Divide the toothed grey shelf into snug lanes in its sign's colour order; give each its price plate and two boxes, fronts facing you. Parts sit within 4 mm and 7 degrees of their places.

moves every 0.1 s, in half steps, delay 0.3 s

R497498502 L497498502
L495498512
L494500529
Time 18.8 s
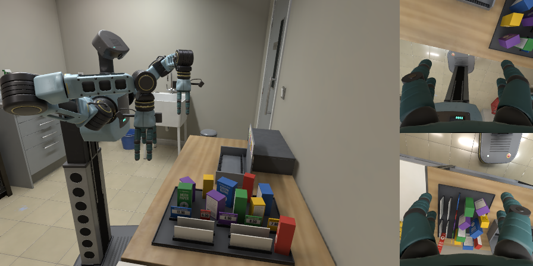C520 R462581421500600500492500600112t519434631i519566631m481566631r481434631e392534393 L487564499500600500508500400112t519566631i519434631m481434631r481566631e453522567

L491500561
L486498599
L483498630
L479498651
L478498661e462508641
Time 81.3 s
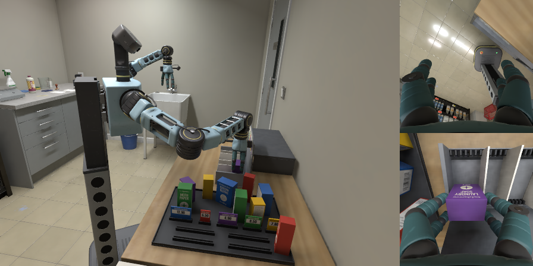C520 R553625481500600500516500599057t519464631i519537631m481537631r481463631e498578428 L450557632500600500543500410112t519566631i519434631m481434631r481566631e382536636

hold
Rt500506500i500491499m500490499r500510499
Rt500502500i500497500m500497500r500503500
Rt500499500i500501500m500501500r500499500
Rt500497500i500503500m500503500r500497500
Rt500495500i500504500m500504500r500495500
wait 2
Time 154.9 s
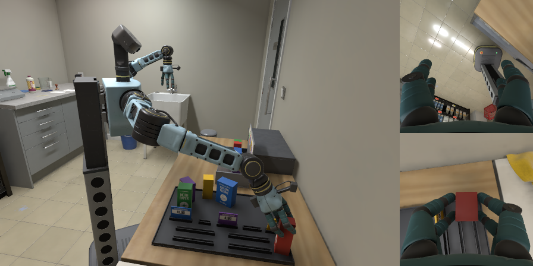C520 R574623384556581484473500404031t519476631i519524631m481523631r481477631e471555401 L450557632500600500543500410112t519566631i519434631m481434631r481566631e382536636

Rt500506498i500490497m500490497r500511497
Rt500509497i500487496m500487496r500513496
R498494501i500488497
R498480501t500507498
R498460501
R496428505
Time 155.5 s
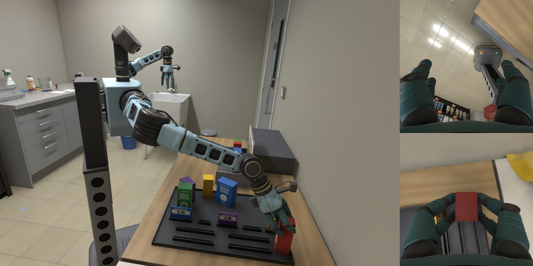C520 R574623384556581484473500404027t519478630i519522630m481522631r481478631e471555401 L450557632500600500543500410112t519566631i519434631m481434631r481566631e382536636

R492400514
R480386542e460488486
R468390572501498497500
R452416609
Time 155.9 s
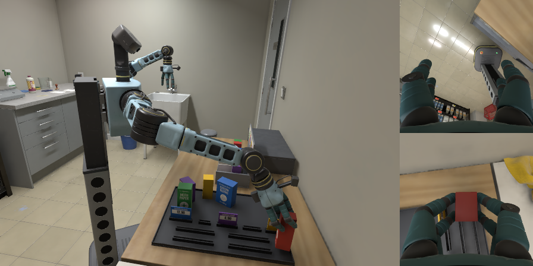C520 R574615384556581484473500404027t519478630i519522631m481522631r481478631e469553400 L450557632500600500543500410112t519566631i519434631m481434631r481566631e382536636

R440442635500496500500
R432464653
R430474661501496502500e474492495
R429478664e486500496
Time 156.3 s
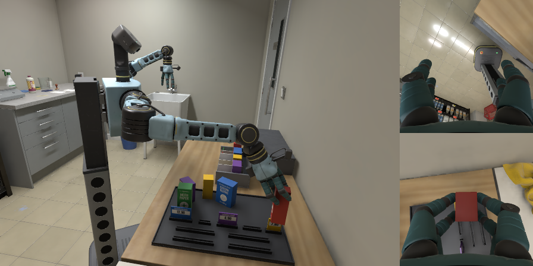C520 R568600398557580484474500404027t519478630i519522631m481522631r481478631e461551398 L450557632500600500543500410112t519566631i519434631m481434631r481566631e382536636

R429480664503496501500
R429480664501494502500
R430482666
R437482669501494502500
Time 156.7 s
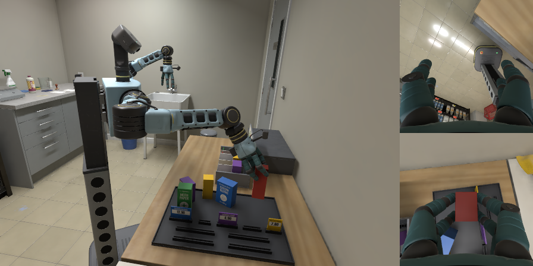C520 R558596424557581485475500403027t519478630i519522631m481522631r481478631e458550397 L450557632500600500543500410112t519566631i519434631m481434631r481566631e382536636

R445482671
R455482672503496501500
R466480675502496499500
R476480676500494500500
